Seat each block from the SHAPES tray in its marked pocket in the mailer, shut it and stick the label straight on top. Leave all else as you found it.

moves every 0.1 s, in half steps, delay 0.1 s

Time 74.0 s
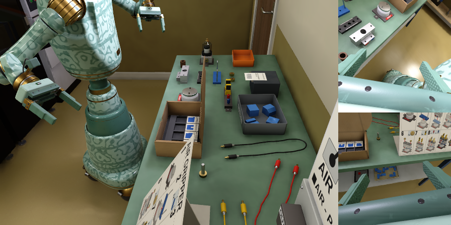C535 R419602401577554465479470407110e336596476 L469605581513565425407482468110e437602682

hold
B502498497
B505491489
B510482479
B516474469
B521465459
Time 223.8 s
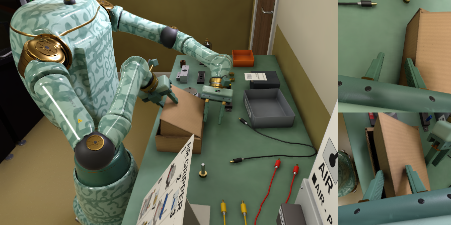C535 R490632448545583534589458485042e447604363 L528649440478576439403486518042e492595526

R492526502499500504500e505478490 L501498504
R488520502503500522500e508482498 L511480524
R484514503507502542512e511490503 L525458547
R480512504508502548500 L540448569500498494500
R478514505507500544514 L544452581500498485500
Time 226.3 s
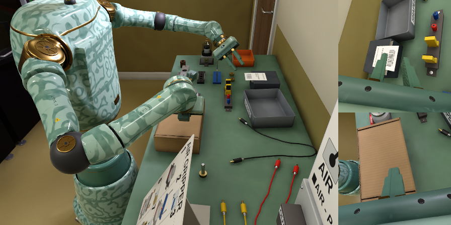C535 R505627426511577563599500483000e438595353 L568631516549560436429569511029e477593584

hold
hold
hold
L510524499
L522548497
L532548496
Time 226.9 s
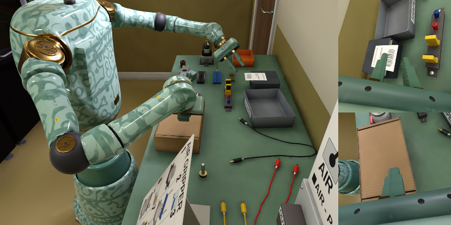C535 R504627426511577563599500483000e438595353 L569635516549560436429569511029e478594583

L539534496500498500500
L538516495
L534502496
L518486499
L502476501500500500493
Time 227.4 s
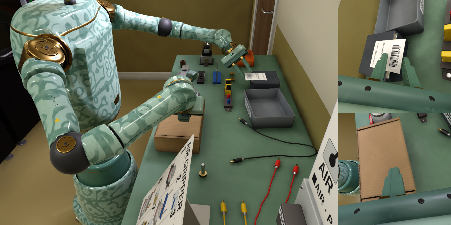C535 R505628426511577563599500483000e438595353 L578641515549560436429569510029e483598572

L496480501
L498490501500500500478
hold
L500498500
hold
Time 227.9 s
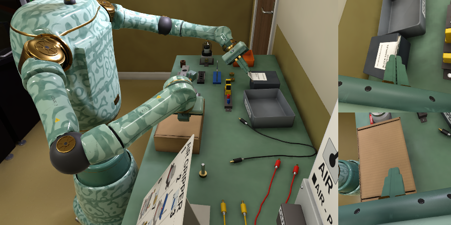C535 R505628426511577563599500483000e438595353 L578638515548560436429569511000e484596573

hold
hold
L500494500
L502470499
L502444499
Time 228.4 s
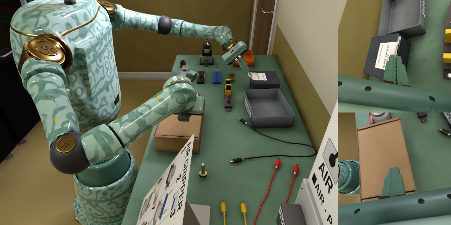C535 R505628426511577563599500483000e438595353 L578637515548560436429569511000e484596573

L496428493
L485426484501500502500
L459446460502500508500
L434466436504500511500
L420482424502502514500
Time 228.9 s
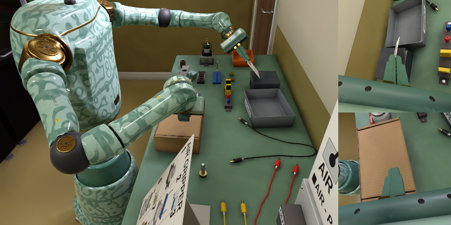C535 R505628426511577563599500483000e438595353 L573621509547562437426567511000e484588577

L415488421502502514500
L413492420502502514500
L413492422502502514500
L413494420500502515500
L412498418501502516500
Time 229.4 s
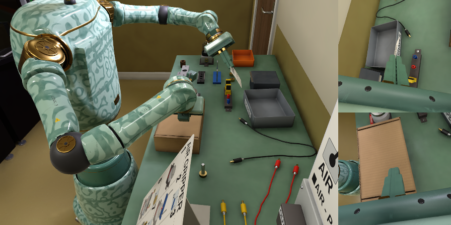C535 R505628426511577563599500483000e438595353 L551618488538569438419557513000e484585578

L415498421502502514500
L415498421502502514500
L415500421502502514500
L415502421503502516500
L415502421503502516500
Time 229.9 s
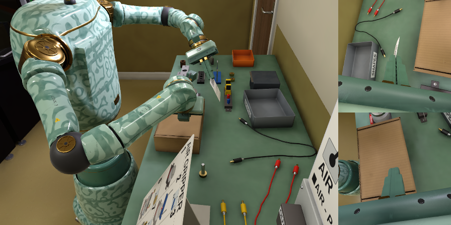C535 R505628426511577563599500483000e438595353 L528618466528574439412545515000e489584569

L416504423502502514500
L416506425502504512500
L430506436502502512500
L457504461
L483500486
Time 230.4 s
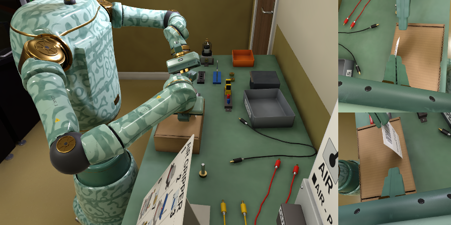C535 R505628426511577563599500483000e438595353 L508620447518578440408534517000e494585553

hold
hold
L480516504
L462532505
L459538509500498500500
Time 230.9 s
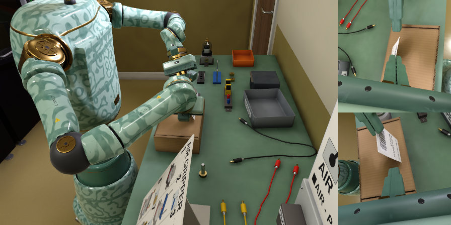C535 R505628426511577563599500483000e438595353 L505622447518578440407534517000e494586551

L461538508
L466542506
L474542504
L482538503
L490532503
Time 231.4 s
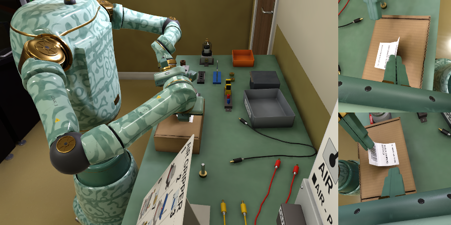C535 R505628426511577563599500483000e438595353 L496633448518578440407534516000e492593553

L494522502
L498512501
hold
hold
hold
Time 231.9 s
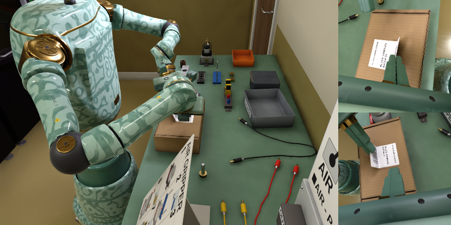C535 R505628426511577563599500483000e438595353 L495637449518578440407534516000e491596553

R501512531494500502500
R504526560486500502500
R506536580482500503500
R505542578482500503500
R504546560488500502500
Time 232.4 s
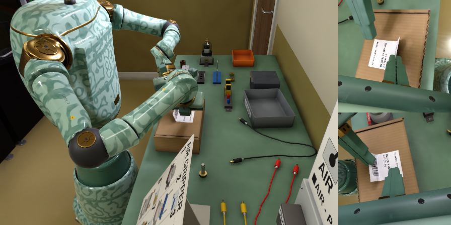C535 R506634439509583556599500483000e446598359 L495637449518578440407534516000e491596553

R500544535
R498534515
R497522505 L500500500500500500516
R498514501
L500500500
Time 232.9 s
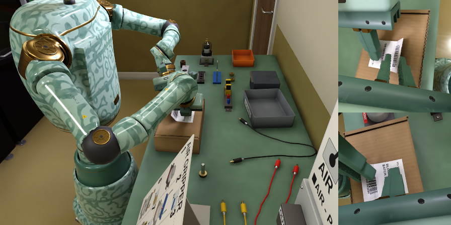C535 R506641445510584553599499483000e451602365 L495637449518578440407534516016e491596553

hold
L499496502
L495478518
L493458540
L497450564
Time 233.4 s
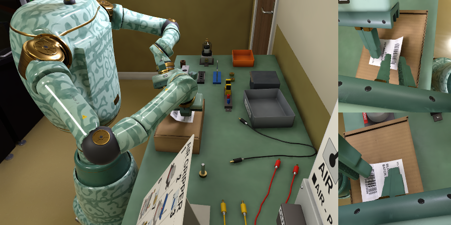C535 R506641445510584553599499483000e451602365 L494634451518578440407534516016e491595555

R498512501 L503454583500500500508
R496500501 L508462594
R490488503 L509468596500500500509
R473486506 L508472586
R458494507 L505476572502500499507
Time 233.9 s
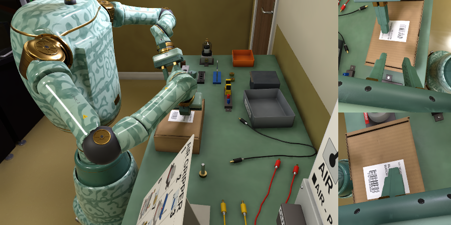C535 R505640446509585553599500483000e451602365 L495623474519577440407534516033e485587576

R466512504 L502488541
R482522501 L502496514
R494520500
hold
hold
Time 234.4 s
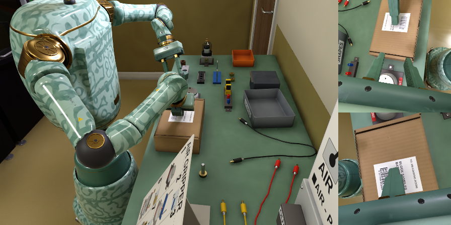C535 R499641447510584553599499483000e448603363 L496621481519578440408535516040e480584585

hold
R494500500
R486486502
R470484505498500501500 L500498500
R458494507
R466512506
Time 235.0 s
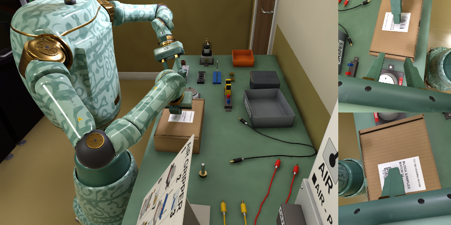C535 R496639447509585552599500483000e447602362 L496621481519578440407534516040e480584585

R484524503
R494520502
hold
R498514501
hold
hold
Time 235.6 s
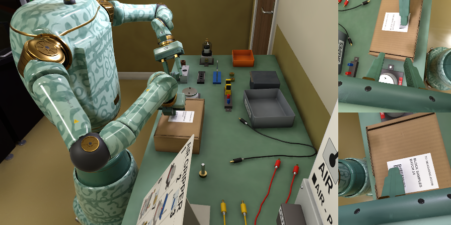C535 R492641448510584553599499483000e445603361 L496621481519578440407534516040e480584585

R497480497
R496446489499500502514
R493426458
R486432427500500500515
R481444405
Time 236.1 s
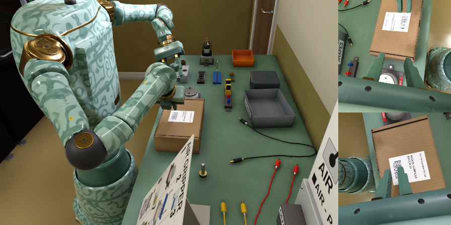C535 R490631442509585552598500483027e444598358 L496621481519578440407534516040e480584585

R481454399500500500511
R483462405
R484468421
R490480453
R497492482
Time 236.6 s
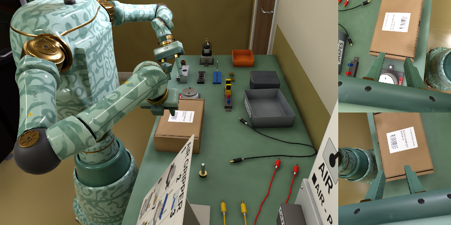C535 R486620419510585552598499482040e427585345 L496621481519578440407534516040e480584585

hold
hold
hold
hold
B500499496
B501496483
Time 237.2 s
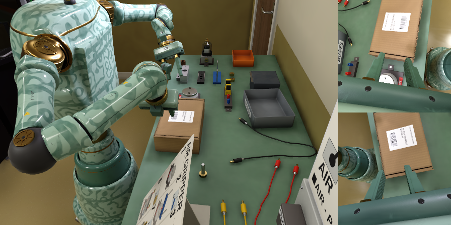C535 R486620418510585552598500482040e425584344 L496621481519578440407534516040e480584585

B502493466
B502489451
B502487440
B502486436
B502486438
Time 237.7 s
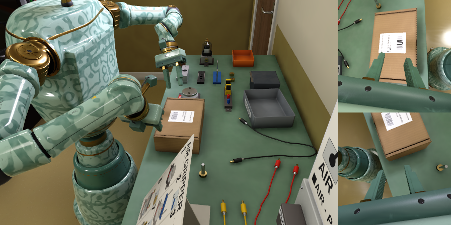C535 R475620399518585550594500467040e407584337 L495621460509578438411534531040e493584568

B502488445
B502491459
B501495477
hold
hold
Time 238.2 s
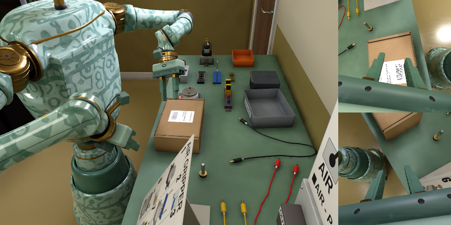C535 R462620383525585547588500453040e382584332 L491621440500578438417534544040e507584545

hold
hold
hold
hold
hold
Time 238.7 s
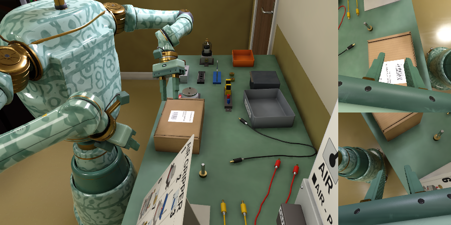C535 R462620383525585547588500453040e382584332 L491621440500578438417534544040e507584545

L532504509504486507497
L564508518509472514495
L578508522509466516500
L578508522509466516500
L577508520509466516500
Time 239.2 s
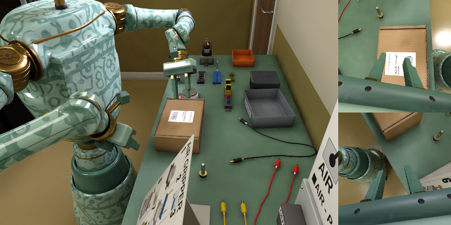C535 R462620383525585547588500453040e382584332 L504623444504581442407524528035e506583547

L575510521509466516496
L576510523509466516500
L578510522511464515500
L577514520510464514500
L579522520508464512496
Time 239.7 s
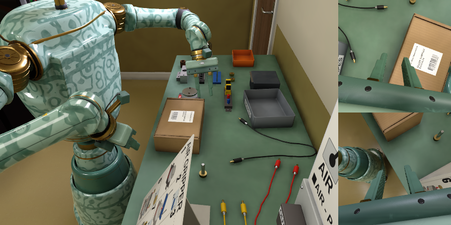C535 R462620383525585547588500453040e382584332 L525626450508587451400507498031e506582548

L582532521508464512500
L584542520509464510500
L587558517508464506500
L584568516507464504500
L574566515507468502500
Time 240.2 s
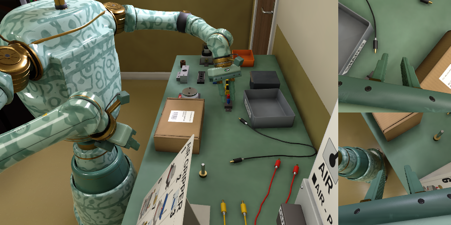C535 R462620383525585547588500453040e382584332 L547637455513591461406499466027e508584542

L560554511506474500500
L535534506504486499500
hold
hold
hold
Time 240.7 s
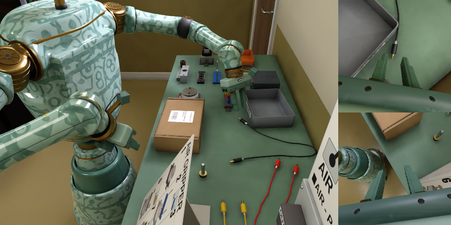C535 R462620383525585547588500453040e382584332 L558647458517593467412499452027e509589536

hold
hold
hold
L499498498
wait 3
L503516495500498500500
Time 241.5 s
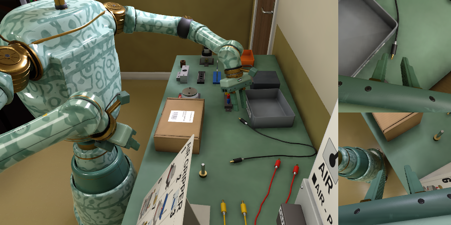C535 R462620383525585547588500453040e382584332 L558647457518593467412500452027e509589536

L506530492
L507536489500498500500
L505534490
L506528492499498498500
L504524493
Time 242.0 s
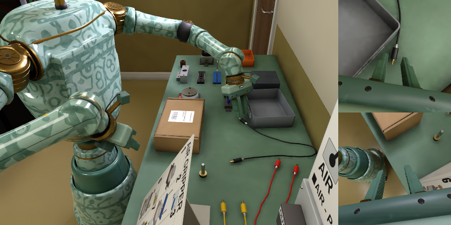C535 R462620383525585547588500453040e382584332 L559654455518593467413499451027e509592532

L504522493
L504520493
L503512495
hold
hold
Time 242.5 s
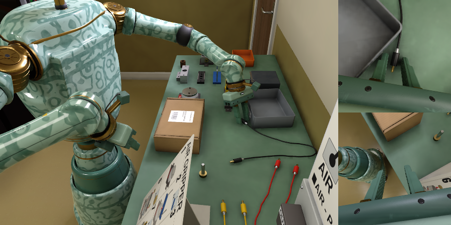C535 R462620383525585547588500453040e382584332 L560659453519593467413500450027e508595528

L498502501500500500473
hold
hold
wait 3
L498500499
L493484498
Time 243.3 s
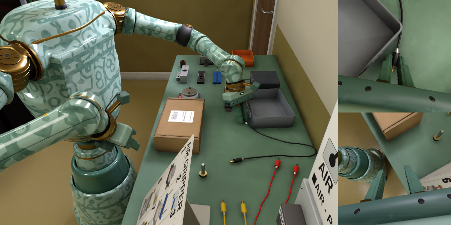C535 R462620383525585547588500453040e382584332 L560659454519593467413500450012e508595529

L488468495
L486458494
L481460491
L486474494
hold
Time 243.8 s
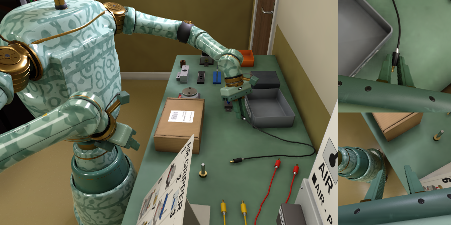C535 R462620383525585547588500453040e382584332 L557652452519593467413500450012e509592531

hold
hold
L485500486500486500500
L471500473500470500500
L465500469500464500500
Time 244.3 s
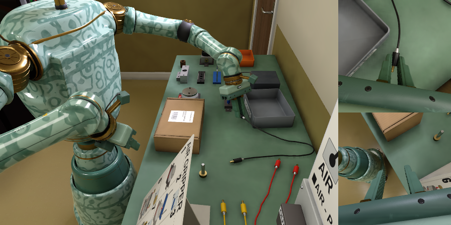C535 R462620383525585547588500453040e382584332 L556651451520593468415500447012e509591530

L465500469500464500500
L468502470500464500500
L469502468500464500500
L470502465500464500500
L474504464502464499500e504494451
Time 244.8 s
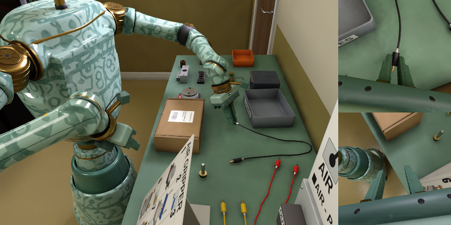C535 R462620383525585547588500453040e382584332 L547652442530593476438500422012e509593523

L478504461502464499500e505482442
L479504458500464500500e502482439
L481504458500464500500e499484435
L485506457500464500500e495484430
L486506454500464500500e490484426
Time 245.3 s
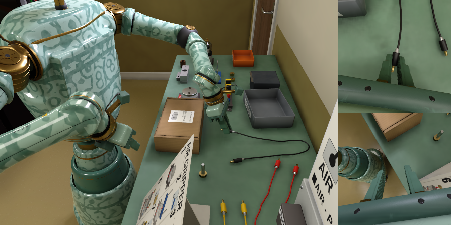C535 R462620383525585547588500453040e382584332 L541653431536593488467500405012e510590508

L486506454500464500500e483486424
L487512458500466500500e479490425
L492518461500472500500e477494432
L501522475500482500500e481498453
L506522492e491498478
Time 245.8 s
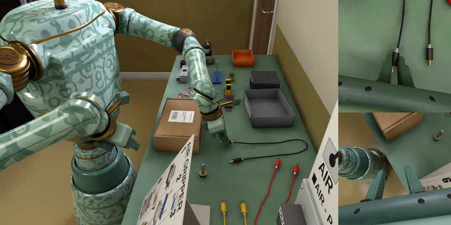C535 R462620383525585547588500453040e382584332 L538656419537593500499500400012e505587488

L506514500e496498495
hold
hold
hold
hold
L500500500
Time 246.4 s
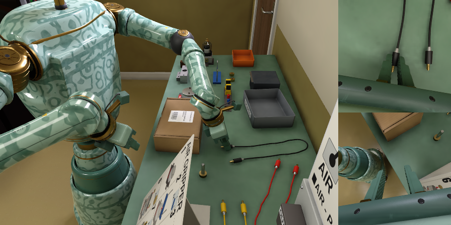C535 R462620383525585547588500453040e382584332 L539659418538593501502500400012e504587485

hold
hold
hold
L498500501500500500518
hold
hold
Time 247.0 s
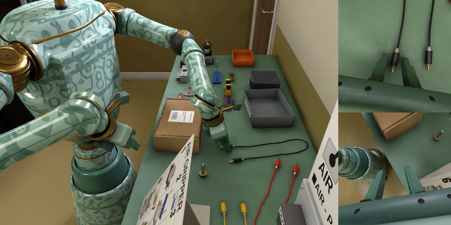C535 R462620383525585547588500453040e382584332 L539659418538593501502500400030e504587485

L500500500
L498498501
L492480500
L484454503
L501438516
L527436534
L552444547
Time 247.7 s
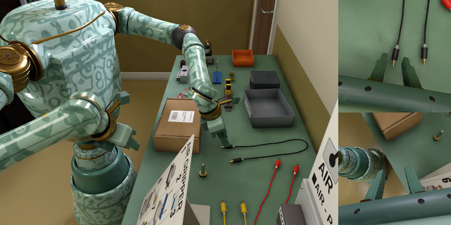C535 R462620383525585547588500453040e382584332 L538651419538593501502500400030e506582488

L569454554
L575468554500500500500
L579476553499502498500
L581492552501504496500
L584508549500504494500
